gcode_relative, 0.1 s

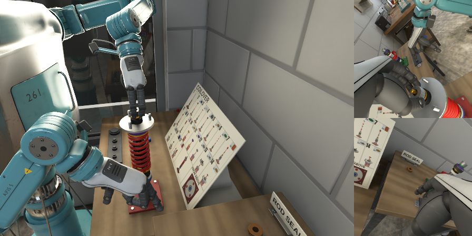R 439 -220 920, 0 14 -99, 100 -4 0, 72, tips 15 -12 123, 16 105 124, 6 44 74. L 399 -19 1036, 0 1 -100, -50 87 1, 20, tips 15 -29 124, 24 -63 125, 6 -63 125. Base. Camera 573 -535 1329, -10 85 -51, 99 12 0

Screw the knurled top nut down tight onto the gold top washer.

T1 G91 G1 X0.0 Y0.0 Z0.0 A0.0 B0.0 C0.0 S71.6
T2 G91 G1 X0.0 Y0.0 Z0.0 A0.1 B0.1 C-8.9 S4.9
